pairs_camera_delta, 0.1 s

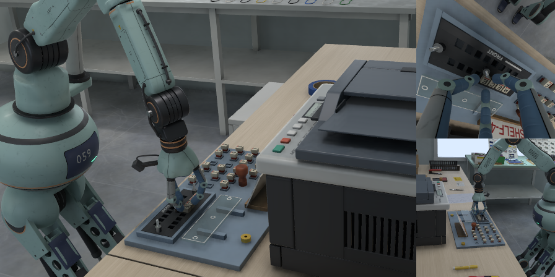R -55 146 1492, 13 86 50, 42 -50 75, 27, tips 0 -21 146, 19 11 146, -19 11 146. Base. Camera 811, -9 -90 -42

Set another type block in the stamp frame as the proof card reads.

position x=+9 y=-27 z=+6 rotation rx=+0.2 ry=+1.8 rz=+0.8 grip=-1 thumb thumb_x=+0 thumb_y=+0 thumb_z=+0 index index_x=+0 index_y=+0 index_z=+0 middle middle_x=+0 middle_y=+0 middle_z=+0 | base forward=+0 left=+0 turn_left=+0.0
